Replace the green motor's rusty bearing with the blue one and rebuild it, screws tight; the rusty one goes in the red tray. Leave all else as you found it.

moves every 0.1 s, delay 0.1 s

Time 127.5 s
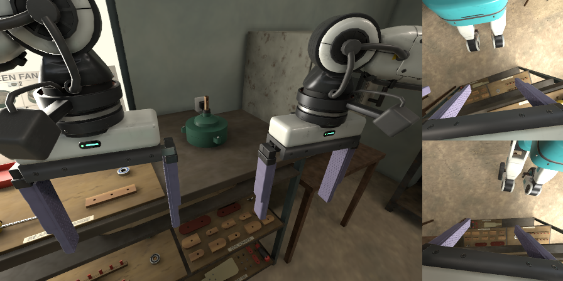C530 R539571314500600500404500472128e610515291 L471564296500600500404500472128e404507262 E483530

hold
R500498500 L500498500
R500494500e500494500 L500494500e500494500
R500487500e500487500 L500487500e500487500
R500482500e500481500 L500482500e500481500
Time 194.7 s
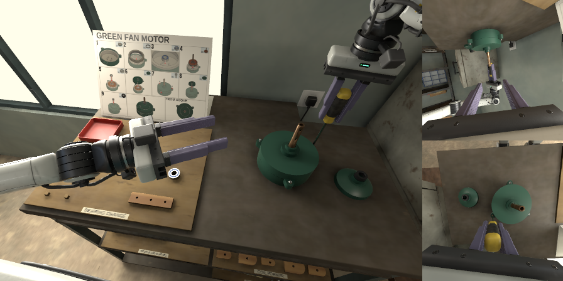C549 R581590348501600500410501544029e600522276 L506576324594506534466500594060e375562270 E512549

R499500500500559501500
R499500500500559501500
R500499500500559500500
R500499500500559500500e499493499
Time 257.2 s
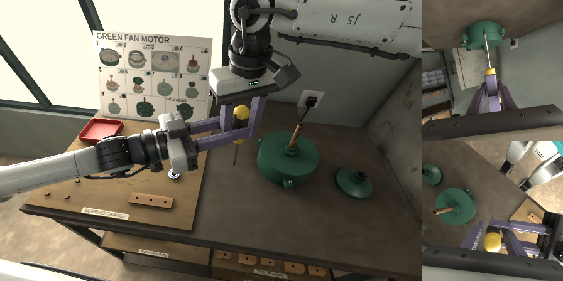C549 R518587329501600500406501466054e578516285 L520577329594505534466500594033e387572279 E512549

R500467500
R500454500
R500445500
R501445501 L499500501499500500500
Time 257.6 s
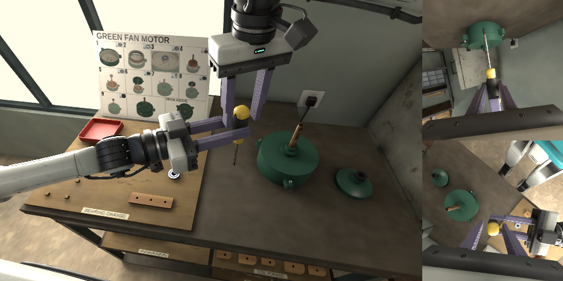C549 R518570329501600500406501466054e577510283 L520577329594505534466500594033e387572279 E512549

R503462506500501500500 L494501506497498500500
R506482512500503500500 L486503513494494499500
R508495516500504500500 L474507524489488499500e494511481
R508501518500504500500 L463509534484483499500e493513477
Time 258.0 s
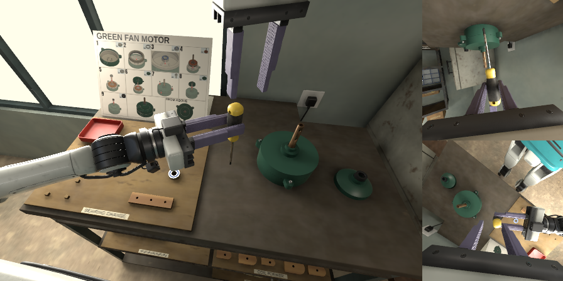C549 R520556333500600500405500469054e572504282 L514578335590508542457509590033e385573275 E512549

R508504518500504500500 L454511539480480498500e493510477
R508505517500504500500 L448513541479478498500e493506479
R508506516500505500500 L443514537478476498500e492502481
R507508515501505500510 L440515531477475498500
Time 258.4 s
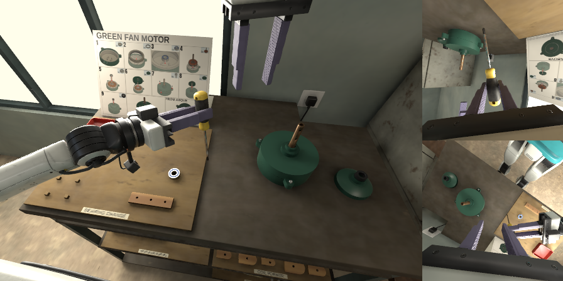C549 R523558341500600499403500475054e569506283 L492584352574523564433535565033e381574267 E512549

R506511513501504500500 L437516525477475498500
R506512512500504500500 L436516520477476497500
R505514510500504500500 L434516513477475498500
R504516509501504500500 L433517507476475498500
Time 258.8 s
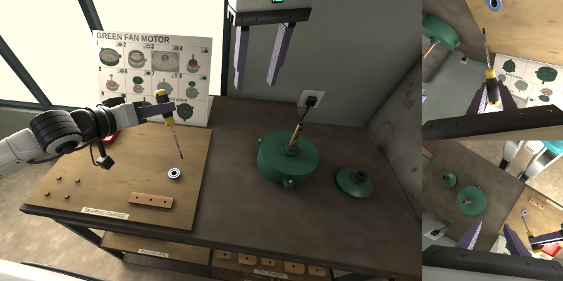C549 R526562345500600499402500481064e568508284 L468590360553543573419552528033e377570263 E512549

R504517508501504500500 L434517499476475498500
R504518507500505500500 L434518492476474498500
R503519507500505500500 L434519485475474498500e486463492
R503518507500504499500 L436519479475474498500e489465492
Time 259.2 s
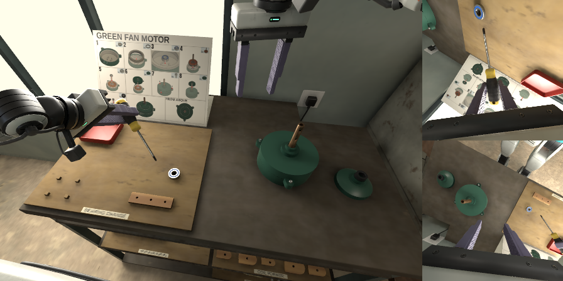C549 R528571349500600500401500488064e568513286 L436599358525571566422555471033e368553258 E512549

R502516506500503499500 L440519471474474498500e494482491
R502513505501503500500 L443520464474473498500e498500490
L447521459474473498500e500510490
R501502501 L451521455474473498500e500508491
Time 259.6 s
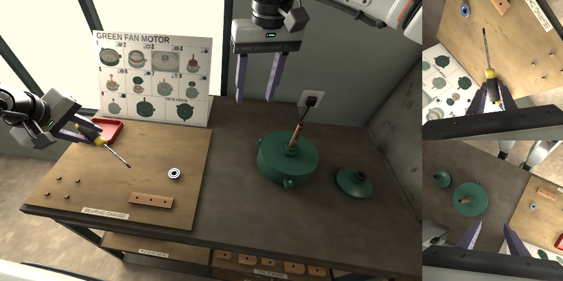C549 R529577351500600500400500492064e567516287 L415606346508589545440540431033e367550255 E512549

L457522451474473498500e500505493
L464525450474475498500e500505494
L472527458478479499500
L480528469484485500500
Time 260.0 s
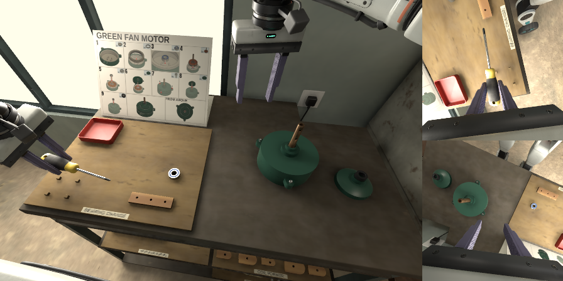C549 R528577351500600500400500492064e567516287 L396617324501600507476507403033e367554250 E512549

L490527483492492500500
L497524494497497500500
L499518499
L500512501501500500523
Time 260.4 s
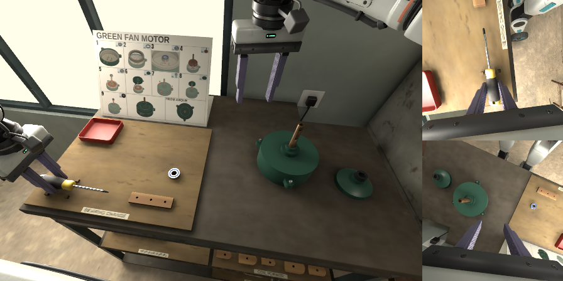C549 R528577351500600500400500492064e567516287 L393628320500600499483499401033e367555250 E512549

L501506500
L500502500
L500501500
hold
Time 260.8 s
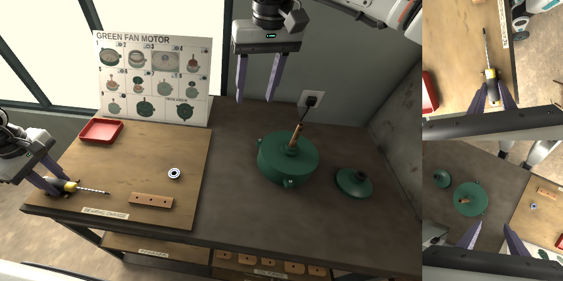C549 R528577351500600500400500492064e567516287 L393629320500600500483500401036e367556250 E512549

hold
L500499500
L500493500
L500485500
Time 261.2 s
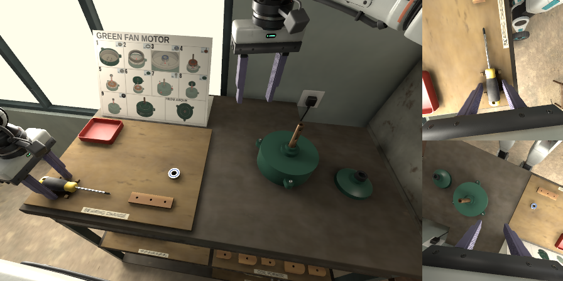C549 R528577351500600500400500492064e567516287 L393629320500600500483500401056e367556250 E512549

L500474500
L500467500
L500471500
L500481500
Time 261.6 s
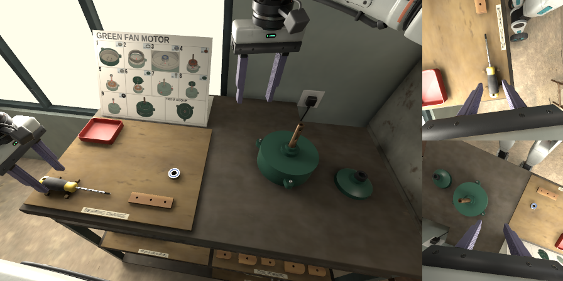C549 R528577351500600500400500492064e567516287 L393617320500600501483501401056e367555249 E512549

L500491500499500500500
hold
L500500500
hold
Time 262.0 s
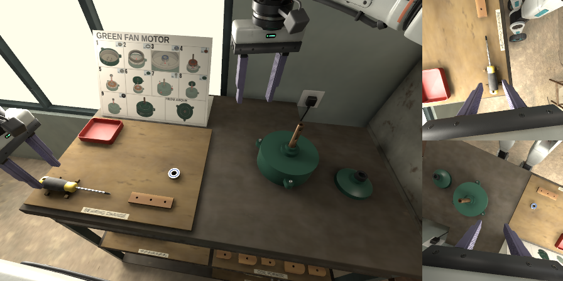C549 R528577351500600500400500492064e567516287 L393614320500600500483500401056e366553250 E512549

B500500499
B500500489
B500500472
R502500500 L501500501 B500500455
B500500445
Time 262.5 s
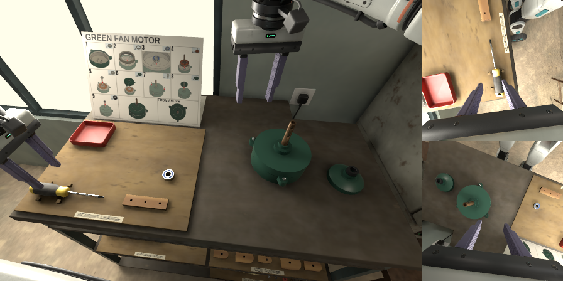C549 R529577351500600500400501492064e566516288 L394614320500600500483500401056e366553248 E512549

B500500444
R500500499 L501500500 B500500450
L500500500 B500500464
R499500500 B500500482
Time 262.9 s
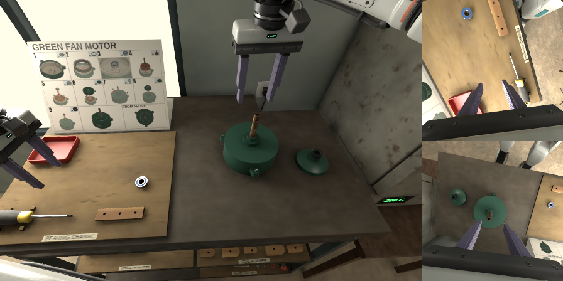C549 R529577351500600501400500492064e567516288 L394614320500600499483499401056e366552249 E512549

L499500499
R498500500
hold
L500500500
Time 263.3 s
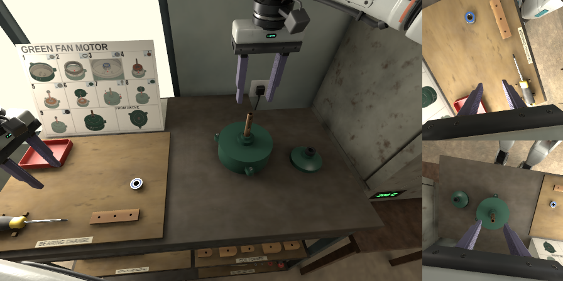C549 R529576351500600500400500492064e568516287 L394614320500600500483500401056e367553251 E512549

hold
hold
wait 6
Le502508500
Le505519499
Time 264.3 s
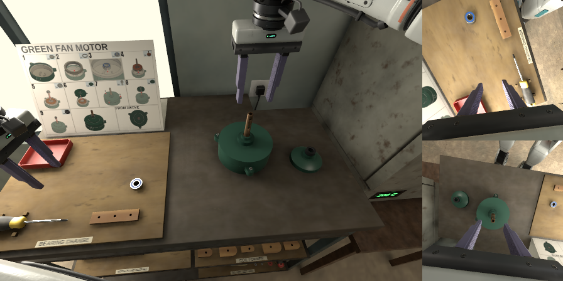C549 R529577351500600500400500492064e567516287 L393614320500600500483500401056e366553250 E512549

Le509527501
Le511528502
Le512528504
Le514528505
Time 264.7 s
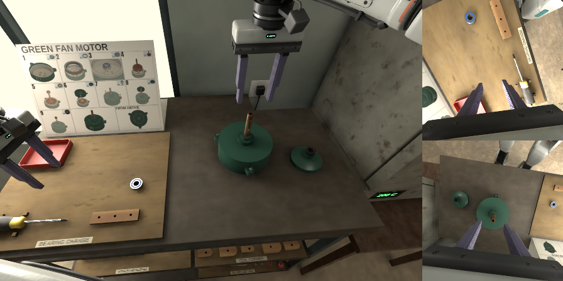C549 R529577351500600500400500492064e567516287 L394614320500600500483500401056e370563251 E512549

Le511520504
hold
hold
hold
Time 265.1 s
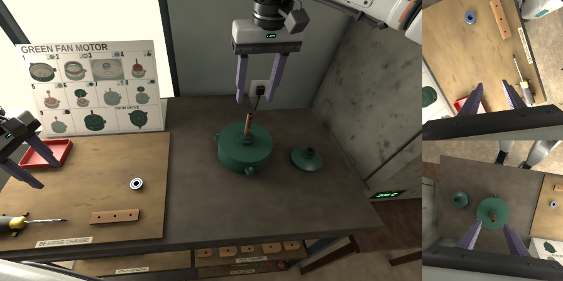C549 R529577351500600500400500492064e567516287 L394614320500600500483500401056e374572252 E512549

R500508500 L506499503500504500500e496491503
R500517500 L513497507500509500500e491480508
R500528500 L524495514500516500500e489467518
R500536500 L532494518500522500500e495471527
